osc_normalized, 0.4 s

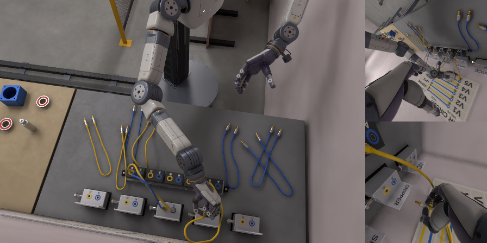R 689 -694 171, 35 -79 -51, 91 42 -1, 1, tips 18 35 106, 19 57 108, 7 45 63, -10 42 56, -22 42 51. L 540 -250 330, 55 -84 2, 71 48 52, 96, tips 15 12 123, 21 -106 124, 4 -106 125, -13 -107 122, -28 -104 102. Base. Camera 680 -779 1184, -27 28 -92, 74 67 -1

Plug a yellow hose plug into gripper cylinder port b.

[0.027, -0.020, -0.282, -0.058, -0.046, -0.027, 1.00, 0.001, 0.008, -0.008, 0.003, -0.007, -0.001, 0.000, 0.000, 0.000, 0.000, 0.008, -0.002, 0.000, 0.000, 0.000, 0.000, 0.000, 0.000, 0.000, 0.000, 0.000, -1.00, 0.000, 0.000, 0.000, 0.000, 0.000, 0.000, 0.000, 0.000, 0.000, 0.000, 0.000, 0.000, 0.000, 0.000, 0.000, 0.000, 0.000, 0.000]
